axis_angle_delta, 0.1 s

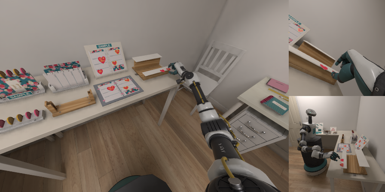R 701 -552 873, 79 4 -61, 61 -1 79, 13, tips 15 27 124, 15 67 126, 7 43 74, -10 40 66, -22 39 60. Base. Head -26 34. Camera 177 -44 1262, 60 -36 -71, -43 -90 9

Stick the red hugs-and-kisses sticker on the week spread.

position: 0.8 -2.8 -1.0; rotation: -0.29 -0.64 -0.71 4.2; gripper: 1.3; thumb: 0.0 -0.1 0.0; index: 0.0 0.0 0.0; middle: 0.0 0.0 0.0; ring: 0.0 0.0 -0.1; little: 0.0 0.0 0.1
base: 0.0 0.0 0.0
head: 0.1 0.0
